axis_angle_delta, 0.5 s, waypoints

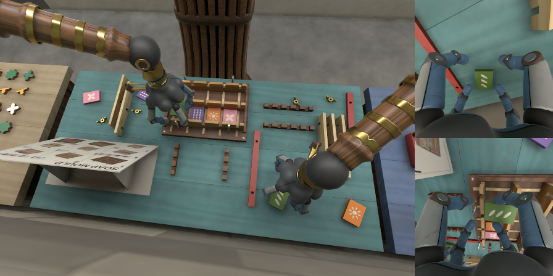R 488 -79 926, 9 9 -99, -70 71 0, 73, tips 0 -46 178, 48 -2 178, -2 47 178, -44 0 178. L 697 328 869, 0 0 -100, -40 92 0, 95, tips 0 57 179, 58 -1 178, 0 -57 179, -57 0 179. Base. Camera 804 115 1604, -32 -9 -94, -11 99 -6

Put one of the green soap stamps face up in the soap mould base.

right position: 0.3 -0.1 -2.4; rotation: -0.50 0.86 0.12 1.4; gripper: 7.0; index: -0.3 0.2 -0.1; middle: 0.2 -0.3 -0.1; ring: -0.1 0.0 0.0
left position: 0.0 0.0 0.0; gripper: 9.4; thumb: 0.0 0.0 0.0; index: 0.0 0.0 0.0; middle: 0.0 0.0 0.0; ring: 0.1 0.0 -0.1
base: 0.0 0.0 0.0
